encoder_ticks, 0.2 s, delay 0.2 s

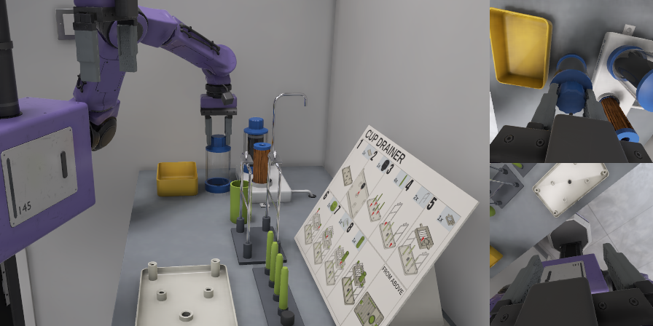R joints 157 22 73 79 29 -147 119, 350 -78 1174, 0 0 -100, 0 -100 0, 94. L joints 154 -17 -63 121 55 -77 63, 303 488 903, 0 0 -100, 89 45 0, 41. Torso joints 562. Base. Camera 813 -777 1296, -31 90 -32, 94 33 2
3839,2299,2879,2946,2379,373,3403,94,3804,1858,1334,3423,2678,1168,2770,41,562,0,0,2048

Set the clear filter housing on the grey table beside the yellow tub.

3839,2299,2879,2946,2379,373,3403,94,3803,1858,1334,3423,2678,1169,2770,65,562,0,0,2048
